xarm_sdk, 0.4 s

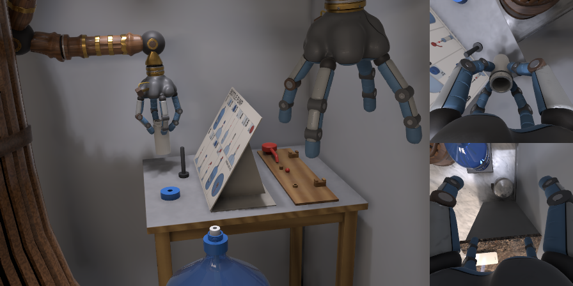R 880 -113 385, 4 8 -100, 95 -31 1, 195, tips 0 -110 179, 109 0 179, 0 109 179, -109 0 179. L 227 484 153, 4 -3 -100, -73 -68 -1, 44, tips 0 31 179, 32 -1 179, -1 -33 179, -32 0 179. Base. Camera 946 -871 605, -34 88 -32, 94 35 -3
right.set_servo_cartesian([879.7, -113.1, 385.0, 179.4, -5.1, 72.1])
right.set_gripper_position(850)
right.move_thumb(0.0, -109.6, 178.9)
right.move_index(109.4, 0.0, 179.0)
right.move_middle(0.0, 109.4, 179.0)
right.move_ring(-109.4, 0.0, 179.0)
left.set_servo_cartesian([226.7, 484.0, 152.9, -179.4, -2.7, -47.3])
left.set_gripper_position(193)
left.move_thumb(0.0, 31.3, 178.9)
left.move_index(32.2, -0.8, 178.8)
left.move_middle(-0.6, -32.6, 179.0)
left.move_ring(-32.0, 0.0, 178.6)
base.move(0.0, 0.0, 0.0)

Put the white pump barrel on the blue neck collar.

right.set_servo_cartesian([880.0, -112.8, 384.6, 179.4, -5.1, 72.1])
left.set_servo_cartesian([305.0, 462.6, 227.0, -176.5, -23.3, -46.5])
left.set_gripper_position(129)
left.move_thumb(0.0, 14.1, 171.1)
left.move_index(8.0, -0.2, 166.5)
left.move_middle(0.1, -6.8, 166.3)
left.move_ring(-9.9, -0.2, 167.5)
base.move(-0.1, 0.1, 0.0)
